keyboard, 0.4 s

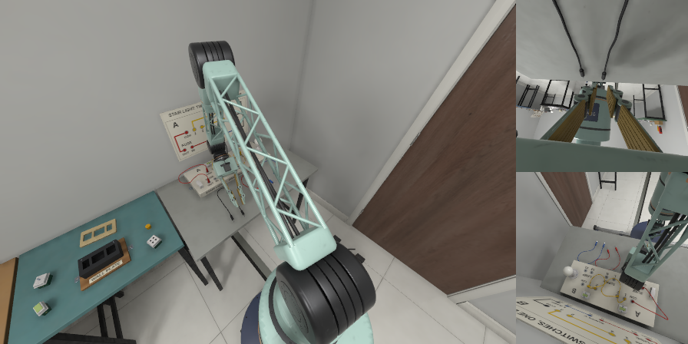R -102 761 563, 39 60 -70, 87 0 49, 26. Base. Camera 1631, 0 69 72, 100 0 0

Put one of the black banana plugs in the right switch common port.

> d5 f24 s10 j1
